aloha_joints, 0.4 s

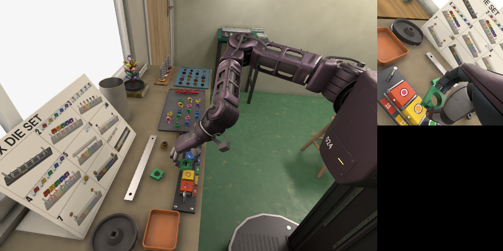R joints 98 32 -114 118 47 -65 91, 485 -35 90, 0 0 -100, 98 18 0, 31, tips 13 17 104, 20 61 106, 5 61 105, -9 34 48, -18 34 44. Torso joints 603. Camera 444 370 568, 7 -77 -63, -99 -12 3
[1.710, 0.561, -1.986, 2.067, 0.817, -1.134, 1.582, 0.39, 0.013, 0.017, 0.104, 0.020, 0.061, 0.106, 0.005, 0.061, 0.105, -0.009, 0.034, 0.048, -0.018, 0.034, 0.044, 0.603]

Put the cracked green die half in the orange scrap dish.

[1.687, 0.283, -1.947, 1.770, 0.940, -0.948, 1.330, 0.20, 0.014, 0.030, 0.102, 0.020, 0.053, 0.104, 0.005, 0.055, 0.104, -0.009, 0.034, 0.048, -0.018, 0.035, 0.043, 0.605]
